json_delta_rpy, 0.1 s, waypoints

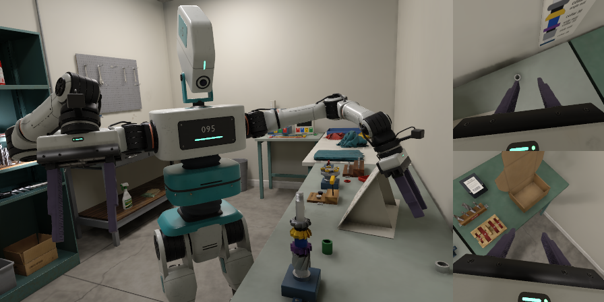R 570 -382 1122, 46 -7 -88, -14 -99 0, 72. L 589 437 979, 39 20 -90, 45 -89 0, 50. Base. Camera 1089 -342 1325, -90 39 -19, 41 91 -7

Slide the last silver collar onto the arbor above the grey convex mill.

{"right": {"position": {"x": 0.2, "y": 0.3, "z": -0.8}, "rotation": {"roll": 0.0, "pitch": -0.1, "yaw": 0.6}}, "left": {"position": {"x": 4.2, "y": 13.7, "z": -18.2}, "rotation": {"roll": 0.3, "pitch": -0.4, "yaw": 7.8}}, "base": {"forward": -0.1, "left": -0.1, "turn_left": 0.0}}
